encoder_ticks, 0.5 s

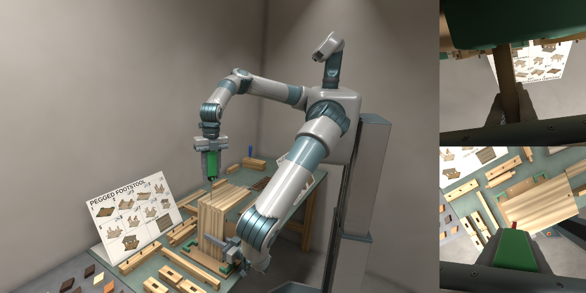R joints 108 -20 -109 76 -66 72 -36, 484 264 399, 0 -1 -100, -81 -58 0, 42. L joints 39 48 -122 94 -82 -81 -38, 496 261 114, 94 -35 2, 35 94 1, 18. Torso joints 929. Base. Camera 192 1148 823, 27 -91 -31, -96 -28 1
3278,1815,812,2907,1292,2862,1636,42,2493,2589,664,3120,1120,1131,1612,18,929,0,0,2048

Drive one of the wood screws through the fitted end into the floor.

3267,1812,804,2906,1284,2854,1639,32,2495,2591,663,3125,1124,1136,1614,0,929,0,0,2048
